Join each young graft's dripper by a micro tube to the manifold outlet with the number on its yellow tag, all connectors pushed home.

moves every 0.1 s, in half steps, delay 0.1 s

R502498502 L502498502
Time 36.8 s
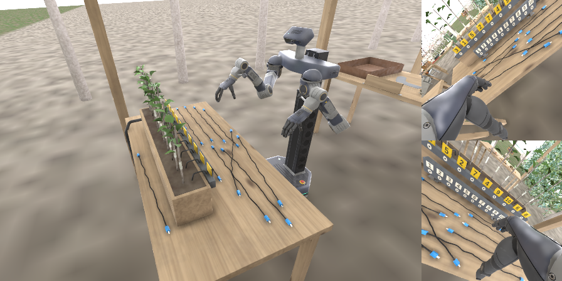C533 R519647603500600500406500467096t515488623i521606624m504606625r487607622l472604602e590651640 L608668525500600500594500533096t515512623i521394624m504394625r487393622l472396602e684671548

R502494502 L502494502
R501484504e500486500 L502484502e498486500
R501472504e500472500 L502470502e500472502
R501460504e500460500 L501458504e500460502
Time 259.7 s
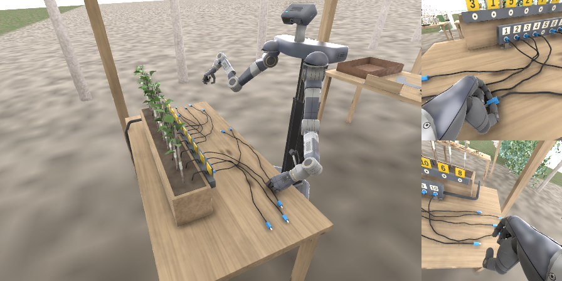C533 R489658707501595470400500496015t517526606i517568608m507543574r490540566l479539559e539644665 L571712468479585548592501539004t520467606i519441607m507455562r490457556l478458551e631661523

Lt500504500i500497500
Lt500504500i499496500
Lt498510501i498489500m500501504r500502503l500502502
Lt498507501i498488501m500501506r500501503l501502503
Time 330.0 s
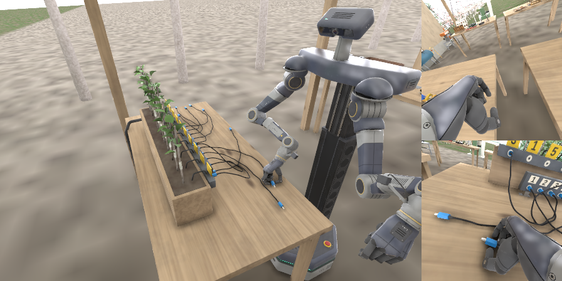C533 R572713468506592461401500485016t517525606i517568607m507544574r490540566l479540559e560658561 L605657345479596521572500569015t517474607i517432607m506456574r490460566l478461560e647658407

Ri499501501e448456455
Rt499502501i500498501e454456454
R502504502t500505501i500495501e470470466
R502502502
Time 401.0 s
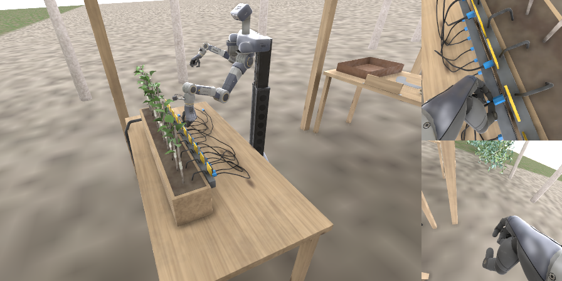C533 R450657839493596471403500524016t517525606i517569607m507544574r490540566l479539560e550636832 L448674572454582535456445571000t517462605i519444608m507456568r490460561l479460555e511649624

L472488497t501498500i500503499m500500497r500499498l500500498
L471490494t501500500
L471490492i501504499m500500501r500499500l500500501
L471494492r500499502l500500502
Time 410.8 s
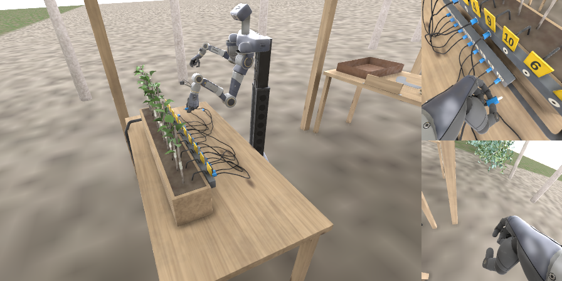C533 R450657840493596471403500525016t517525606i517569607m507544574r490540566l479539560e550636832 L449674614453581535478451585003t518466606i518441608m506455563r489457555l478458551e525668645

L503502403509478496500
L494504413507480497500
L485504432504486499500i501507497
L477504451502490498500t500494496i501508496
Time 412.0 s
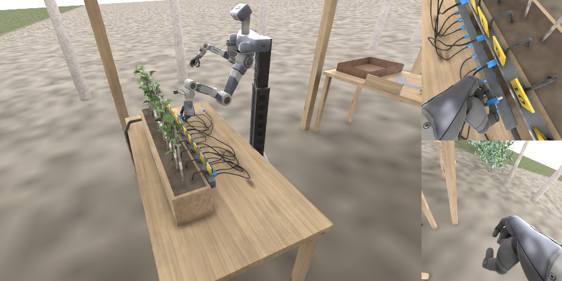C533 R450657839493596471403500525016t517525606i517569607m507544574r490540566l479539560e550636832 L443675594451581532465448578003t518467606i518441608m506455563r489457555l478458551e516660635

L483498493500506498500
L478498490
L482500490
L485500491
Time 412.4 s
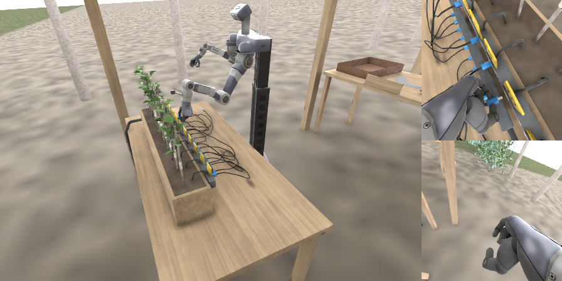C533 R450657839493596471403500525016t517525606i517569607m507544574r490540566l479539560e550636832 L439675592452581534467448579003t518467606i518441608m506455563r489457555l478458551e513657633

L489498494
L491498494
L493498495
L493498495i501506497
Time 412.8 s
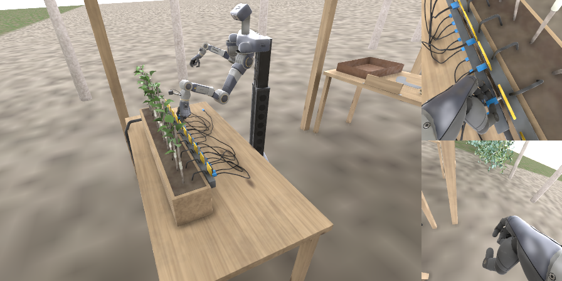C533 R450657840493596471403500524016t517525606i517569607m507544574r490540566l479539560e550636832 L437675591452581534467448579003t517466606i518441608m506455563r489457555l478458551e512655633

Lt501495497i501508496
Lt502493496i502509495
Lt502492496i502510494
Lt503490495i503512493
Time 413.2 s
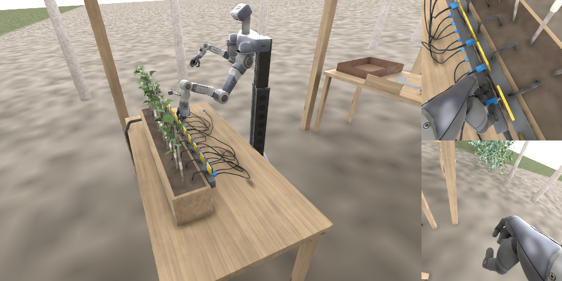C533 R450657839493596471403500524016t517525606i517569607m507544574r490540566l479539560e550636832 L436675591452581534467448579002t517466605i518442608m506455563r489457555l478458551e511655633

L496498497t504481489i505520487m500500501r500500501l501501501
Lt506472479i506527477
L492494498t506471477i504528475
L490494500500502500500t507469477i507529475
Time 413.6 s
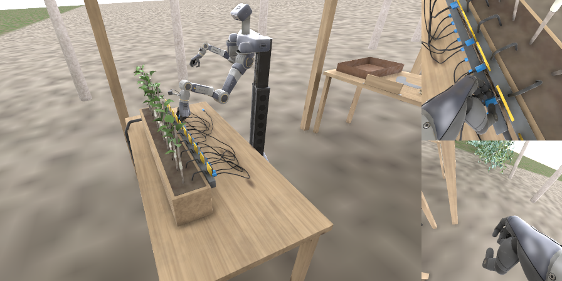C533 R450657839493596471403500525016t517525606i517569607m507544574r490540566l479539560e550636832 L436676591453581534467448579001t516464604i519442607m506455564r490457557l478459552e511655633

L486492497m500500499l500499499
L485492495t507471478
L487494495
hold
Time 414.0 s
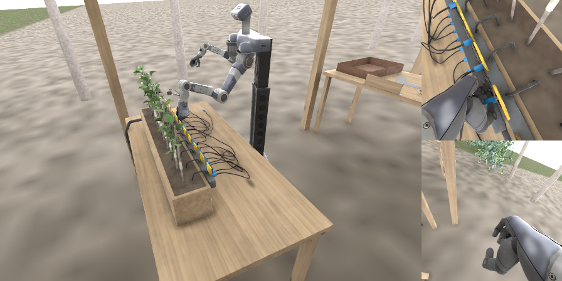C533 R450657839493596471403500524016t517525606i517569607m507544574r490540566l479539560e550636832 L435675591453581534466448578000t515462604i518440607m506455563r490457557l478458551e510653632

hold
L494496497t506480486i506525484
L500498498t502494497i502509497
Lt500501500i500500501
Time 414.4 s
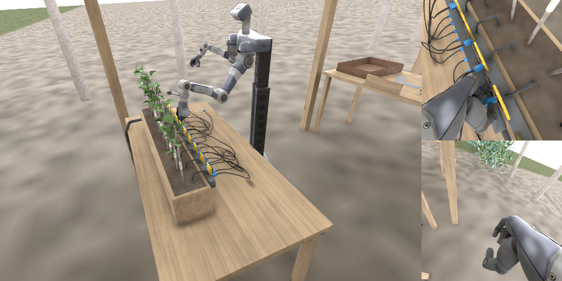C533 R450657839493596471403500525016t517525606i517569607m507544574r490540566l479539560e549636832 L435675591453581534467448579001t515464605i518440608m506455563r490457557l478458551e510654632

L500498500t500502500i500498500
L506498503502498498500t500503499i499497499
L515500505505494497500t500504501i499497499m500500501
L524498505505492497500t501506502i499496499m500501505r500502504l500500503
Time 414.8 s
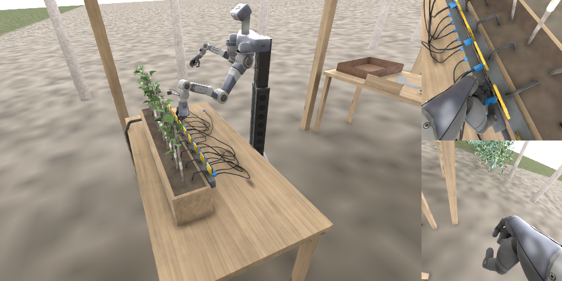C533 R449658839493596471403500525016t517525606i517569607m507544574r490540566l479539560e550636832 L436675592453581534465447577005t515467604i518437607m506455563r490457557l478458551e510654633

L526498505505490497500t502505502i500497500m500501506r500501504l501502505
L524498505505490497500i500499500m500500506r501503505l501503506
L519500506505492495500m500500506r500501506l500501503
L512500502505496497500i500501500m500500505l500500502
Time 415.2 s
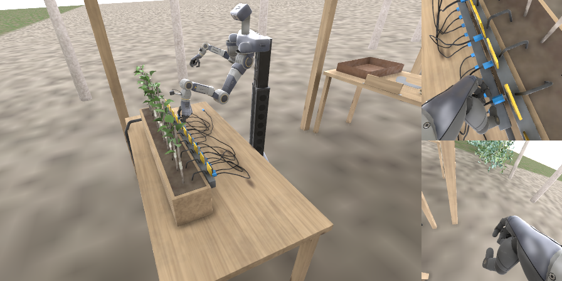C533 R450657839493596471403500525016t517525606i517569607m507544574r490540566l479539560e550636832 L441675593453581534457445572011t517471606i518434607m506456571r490460563l478460557e512655634

Lm500500504l500500502
Lm500500502r500500502
hold
Lt500496500i500504500m500500501l501501501
Lt500495500
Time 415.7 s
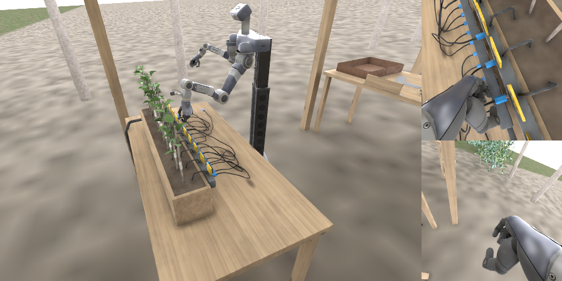C533 R450657839493596471403500525016t517525606i517569607m507544574r490540566l479539560e550636832 L441675593453581534457445572010t517471606i518435607m506456574r490460566l478461559e511655633

L502500498i500505500
Li501505500
Li501505500
Lt500499500
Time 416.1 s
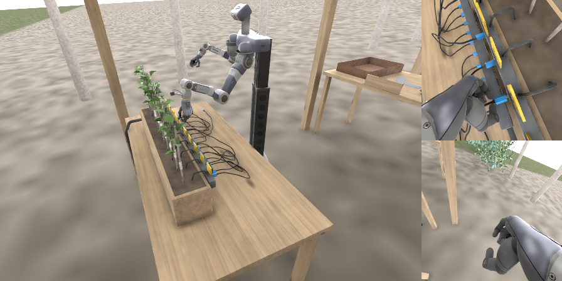C533 R450657839493596471403500525016t517525606i517569607m507544574r490540566l479539560e550636832 L441675593453581534457445572003t517467607i519441608m506456574r490460566l479461559e511655633

Lt501498500i500502500
Lt501497500
Lt501499499i500502499
Lt501492495i502509495m500500498r500499498l500499499
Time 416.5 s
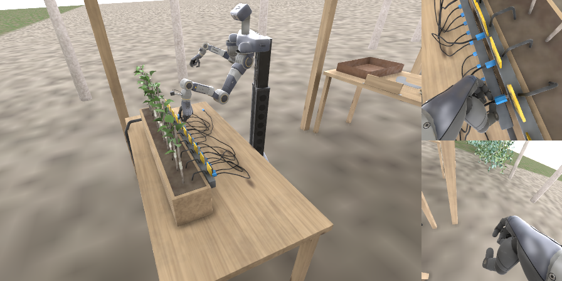C533 R450657839493596471403500525016t517525606i517569607m507544574r490540566l479539560e550636832 L441675593453581534457445572000t518464606i519444607m506456574r490460566l479461559e512655633

Lt500498499i500503499m500500499r500500499l500499500
L500500498t501492496i501507497m500500498r500499498l500500499
L497500495t501490495i501508496m500500497r500500497l501500497
L493498495
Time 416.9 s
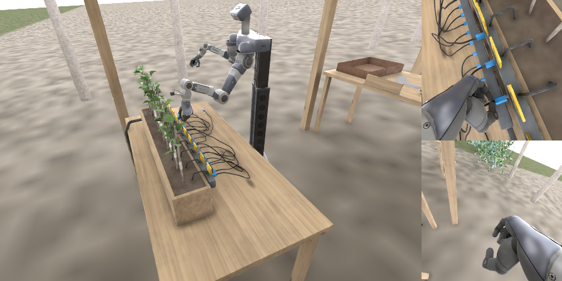C533 R450657840493596471403500525016t517525606i517569607m507544574r490540566l479539560e550636832 L441675593453581534457445572000t517463606i519445607m506456572r490459564l479461558e511655633

L487496493t501492496i501507496m500500497r500500497
L483492493t502494497i501506497m500500497r500500497l500500498
L481490492t502496498i501504498m500500497l500500498
L477490492t502497499m500500497r500500497l500500498
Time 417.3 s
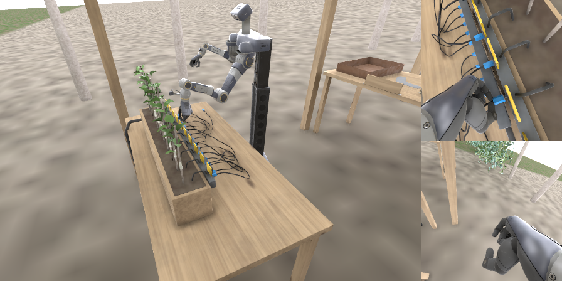C533 R450657840493596471403500524016t517525606i517569607m507544574r490540566l479539560e550636832 L439674593454582535457445571000t516463606i519445607m506456568r490460561l479460555e510653633

L474488489t502498499i501503499m500500497r500499498l500499498
L474490489m500500499l500499499
L472494488t501500500i500503499m500500501r500499500l500499501
L472496488t501501501m500500502r500500502l500500502
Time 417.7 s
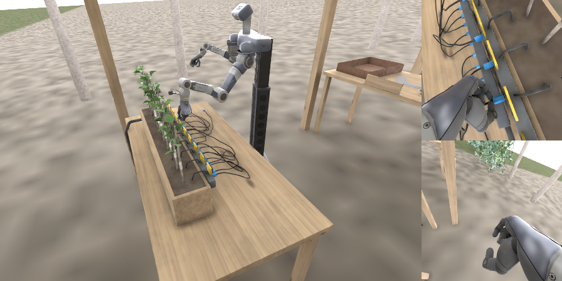C533 R451657840493596471403500524016t517525606i517569607m507544574r490540566l479539560e550636832 L438673592453581534456445571000t517461605i518442609m507456566r490459559l478459553e508652632

Lm500500503r500500503l501501502
Li501505498l501501502
Lt502500501i501506498
Lm500500499r500500499l500499500
hold
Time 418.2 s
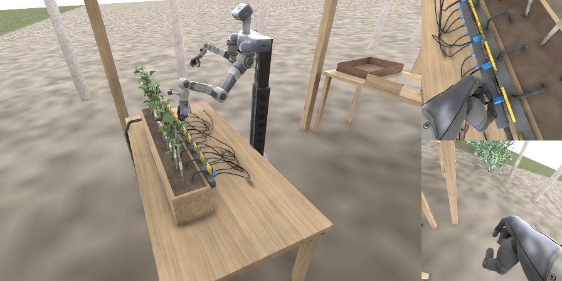C533 R451657840493596471403500524016t517525606i517569607m507544574r490540566l479539560e549636832 L438673592454582534456445571000t516460605i518442609m507456568r490459561l479459555e508651632

hold
Lt502501501i501505498
L483498495t502502501i501504498m500500501r500500501l500501500
L496498499t501507502i500499499m500500502r500500502l500501501
L508492500t501512503i499492499m500501504r500501503l501502503
L519478496500504502500t501514503i499490499m500501504r500502503l501501504
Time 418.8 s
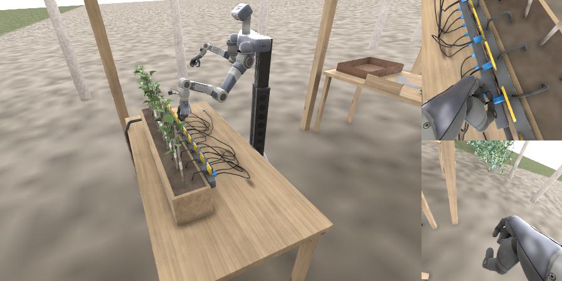C533 R450657840493596471403500525016t517525606i517569607m507544574r490540566l479539560e550636832 L438673592453581534457445572000t516463605i518441609m507457569r490459562l478460556e509653632

L535464497498508502500i499491499m500501503r500501503
L553456508495514503500t500504499m500499503
L558460526495522505500i500499500l500500501
L555468543493528507500r500499501
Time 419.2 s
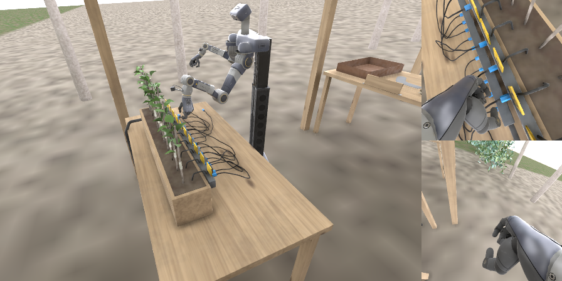C533 R450657839493596471403500525016t517525606i517569607m507544574r490540566l479539560e550636832 L446666593454581536464446576015t517474607i517431607m507457573r490460565l479461559e513656632

L539476552493528507500e518528532
L523488547495520505500e487518567
L514496541497514504500e472510580
L513500539498514502500e480506570
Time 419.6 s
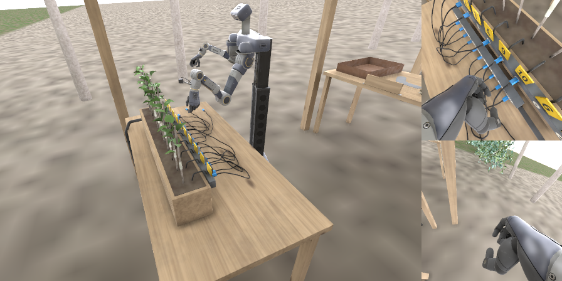C533 R450658839493596471403500525016t517525606i517569607m507544574r490540566l479539560e550636832 L454661605456581540482449584015t517474606i517432608m507456574r491460566l479461560e513661645

L513498537496514501500e490504553
L515496548495516503500e499508557
L520498575493524505500e511514571
L520498596493530507500e526520576
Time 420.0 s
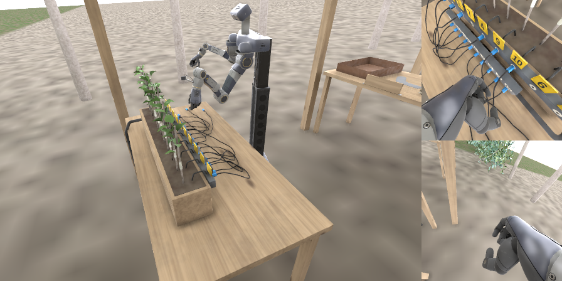C533 R450657839493596471403500525016t517525606i517569607m507544574r490540566l479539560e550636832 L457661614459581542493451587015t517474606i517432608m507456574r491460566l479461560e513663659

L521498604492532509500e538522566
L521498602490532508500e547524550
L521498602491532506500e552524535
L521496602493532507500
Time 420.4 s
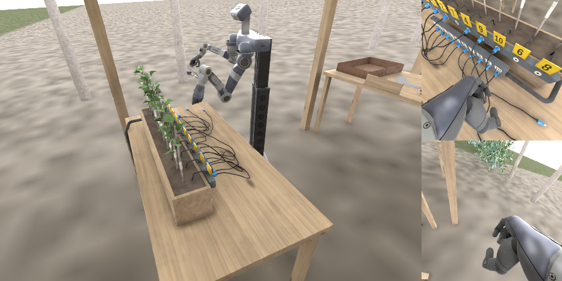C533 R450658840493596471403500525016t517525606i517569607m507544574r490540566l479539560e550636832 L462661640466583545520460589015t517474606i517432608m507456574r491460566l479461560e524668670

L521496602492534509500
L521498602492534509500
L523498602493532507500
L523498602493532507500
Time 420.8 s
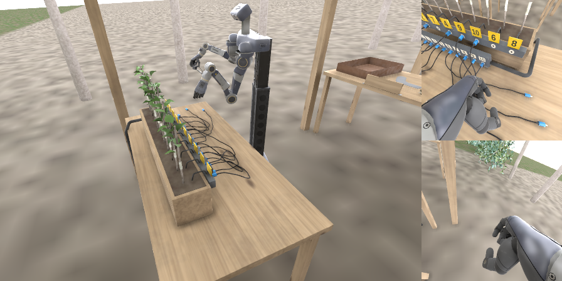C533 R450657840493596471403500524016t517525606i517569607m507544574r490540566l479539560e550636832 L466660664472584547543468584015t517474606i517432608m507456574r491460566l479461560e536673672

L521498602492532509500
L521496602492532509500
L521496602493534507500
L521498604493534507500
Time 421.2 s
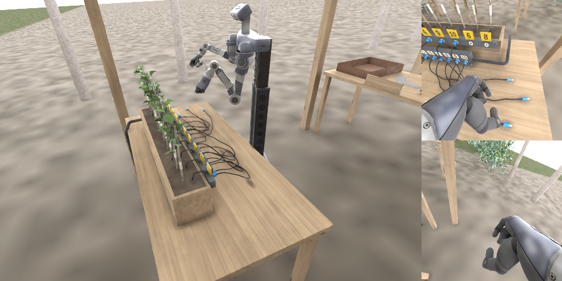C533 R450657840493596471403500525016t517525606i517569607m507544574r490540566l479539560e550636832 L471660687479586547565476572015t517474606i517432608m507456574r491460566l479461560e542674672

L521498604492532509500
L521496602492532509500
L521496602492532509500
L523496602493532507500
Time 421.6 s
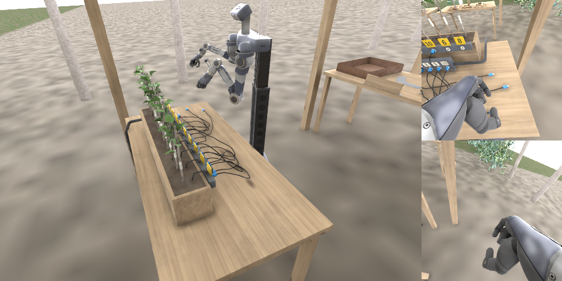C533 R450657840493596471403500525016t517525606i517569607m507544574r490540566l479539560e550636832 L475659710485588545582485556015t517474606i517432608m507456574r491460566l479461560e543674674

L521496602493532507500
L521498604492532509500
L523498604492534509500
L523496600492532509500
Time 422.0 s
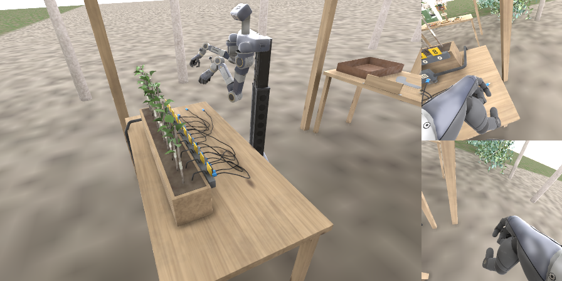C533 R450658840493596471403500525016t517525606i517569607m507544574r490540566l479539560e550636832 L479659731490590543592493537015t517474606i517432608m507456574r491460566l479461560e540672680

L520496596492530509500
L517496583493526507500
L513496558495518503500
L510498532500512502500
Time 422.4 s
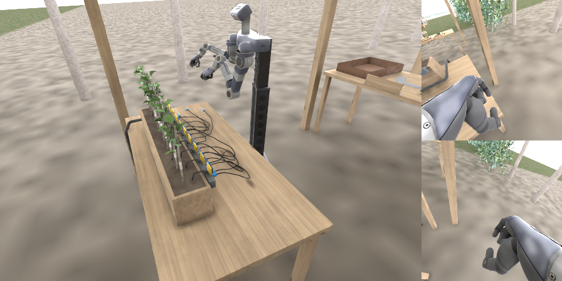C533 R450658840493596471403500525016t517525606i517569607m507544574r490540566l479539560e550636832 L483659750494592538598499517015t517474606i517432608m507456574r491460566l479461560e536669687

hold
hold
hold
hold
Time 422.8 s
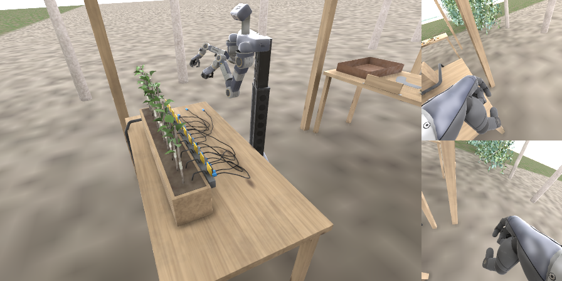C533 R450657839493596471403500525016t517525606i517569607m507544574r490540566l479539560e550636832 L484659753495592539599500514015t517474606i517432608m507456574r491460566l479461560e536669687

hold
hold
B501507509
B502519525
L502498492500500500500 B504533542
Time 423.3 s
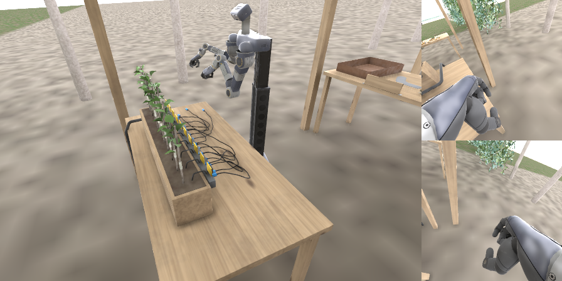C533 R444658830494595470402500520016t517525606i517569607m507544574r490540566l479539560e546636827 L482659745493592538598500519015t517474606i517432608m507456574r491460566l479461560e537669683

B505543554
B505548561
B504549562
B504544557
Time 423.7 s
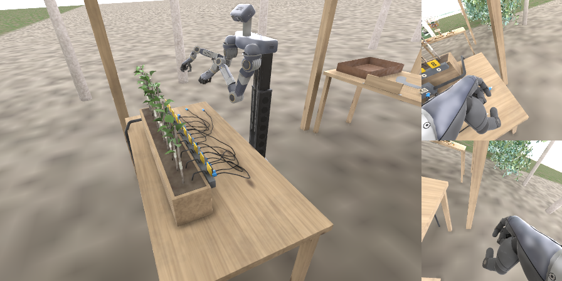C533 R427657786499596471400500503016t517525606i517569607m507544574r490540566l479539560e527636801 L479659709487592537594499534015t517474606i517432608m507456574r491460566l479461560e544669657

B503534545
B502521528
B501508511
hold
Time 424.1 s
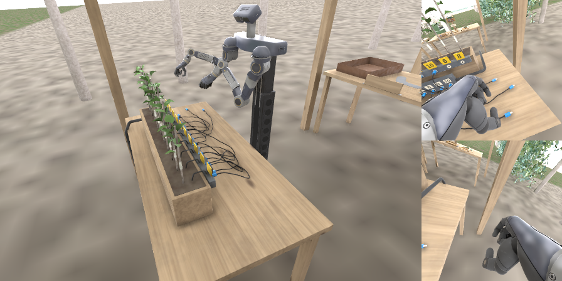C533 R422657762502596471400500494016t517525606i517569607m507544574r490540566l479539560e520636786 L481658690483592536590500543015t517474606i517432608m507456574r491460566l479461560e550668645

hold
hold
hold
hold
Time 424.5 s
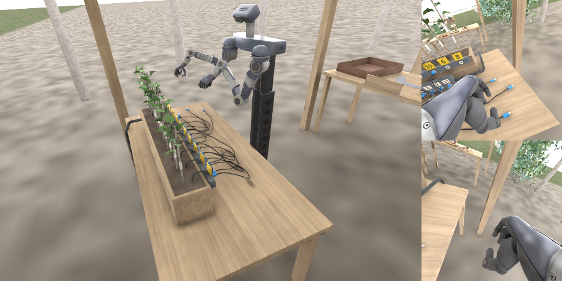C533 R421658764502596471400500494016t517525606i517569607m507544574r490540566l479539560e519636787 L480658692484592535590500543015t517474606i517432608m507456574r491460566l479461560e550668645

hold
hold
hold
hold
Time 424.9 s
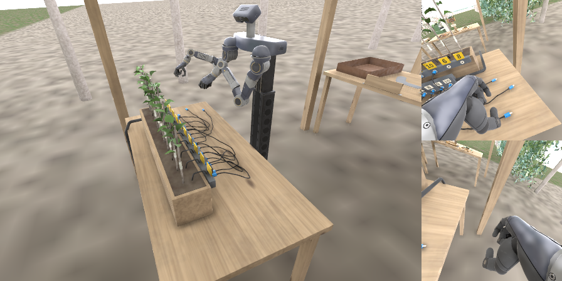C533 R422658764502596471400500494016t517525606i517569607m507544574r490540566l479539560e519636787 L480659692484592535590500543015t517474606i517432608m507456574r491460566l479461560e550668645

L504536499
L505574495500498500500
L505594495
L505600497
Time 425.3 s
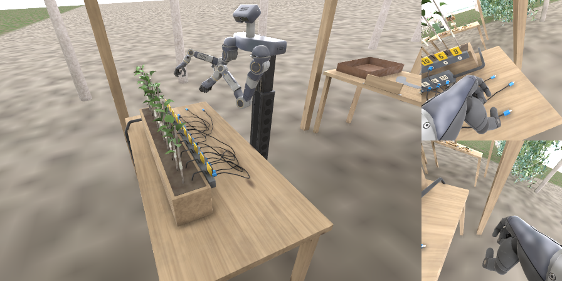C533 R422657764502596471400500494016t517525606i517569607m507544574r490540566l479539560e519636787 L481675692484592535590500544015t517474606i517432608m507456574r491460566l479461560e557672639

L504600499500498502500
L504594499
L504582499
L502568498
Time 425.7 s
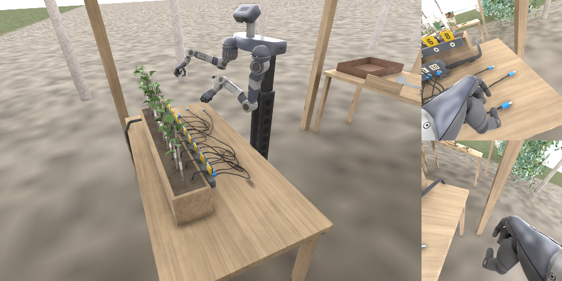C533 R422658764502596471400500494016t517525606i517569607m507544574r490540566l479539560e519636787 L481695692483592534590500544015t517474606i517432608m507456574r491460566l479461560e565675633

L502546498
L504526499
hold
L502502498
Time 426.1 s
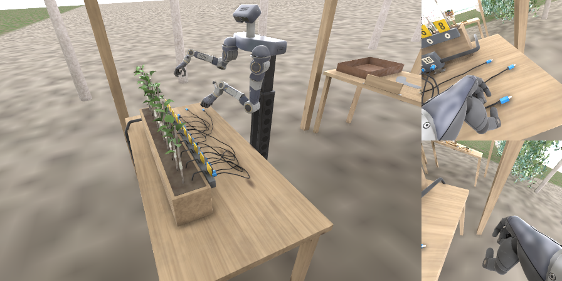C533 R422657764502596471400500494016t517525606i517569607m507544574r490540566l479539560e519636787 L481700692483592535590500545015t517474606i517432608m507456574r491460566l479461560e567675631

hold
hold
L481522515500496500500
L462546529
L466550526502498500500
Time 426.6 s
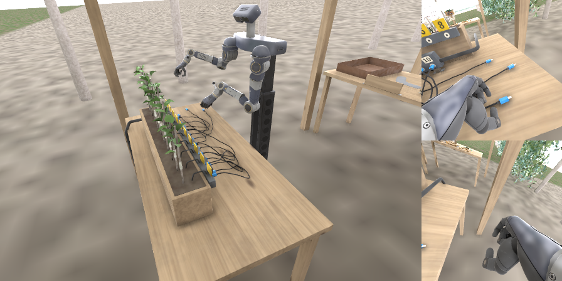C533 R422657764502596471400500494016t517525606i517569607m507544574r490540566l479539560e519636787 L478704694482592534589500546015t517474606i517432608m507456574r491460566l479461560e564674634

L481544515502498500500
L493534505
L502526500
L504514499
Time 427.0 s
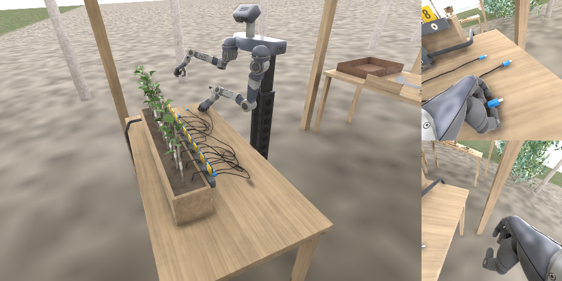C533 R422657764502596471400500494016t517525606i517569607m507544574r490540566l479539560e519636787 L473713697482592535588500547015t517474606i517432608m507456574r491460566l479461560e562674635

L502506498
L502506498
hold
Lt500496500i500504500
L502504498i500505500
